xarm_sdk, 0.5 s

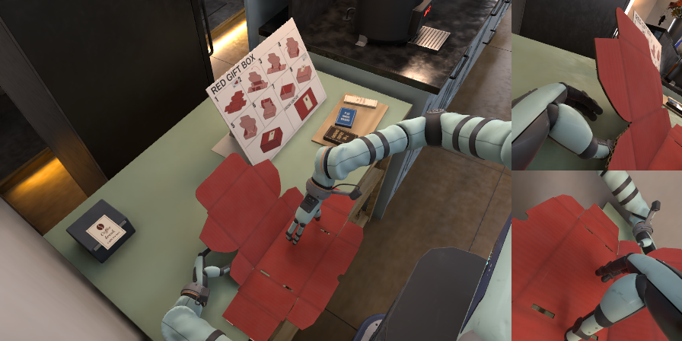R 451 -39 26, 1 0 -100, 18 98 0, 80, tips 13 -7 104, 18 86 105, 3 85 105. L 571 136 29, -31 -90 -30, -95 32 1, 40, tips 12 -12 105, 17 -66 105, 4 -65 106. Base. Camera 229 370 853, 42 -46 -78, -80 -60 -7
right.set_servo_cartesian([451.2, -39.3, 25.5, -179.8, 0.4, 169.6])
right.set_gripper_position(843)
right.move_thumb(12.7, -6.9, 104.4)
right.move_index(18.1, 85.8, 105.4)
right.move_middle(3.1, 85.5, 105.4)
left.set_servo_cartesian([571.4, 136.0, 29.0, 179.0, -72.3, -107.9])
left.set_gripper_position(426)
left.move_thumb(12.3, -12.5, 104.5)
left.move_index(17.4, -65.6, 105.3)
left.move_middle(3.7, -65.3, 105.6)
base.move(0.0, 0.0, 0.0)

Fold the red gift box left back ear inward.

right.set_servo_cartesian([454.3, -46.3, 5.3, -179.8, -0.2, 179.1])
right.set_gripper_position(841)
right.move_thumb(12.7, -6.9, 104.5)
right.move_index(18.1, 85.9, 105.6)
right.move_middle(3.2, 85.7, 105.3)
left.set_servo_cartesian([570.9, 136.1, 29.0, 178.9, -72.3, -107.7])
left.set_gripper_position(423)
left.move_thumb(12.5, -12.8, 104.5)
left.move_index(17.4, -65.9, 105.4)
left.move_middle(3.7, -64.7, 105.0)
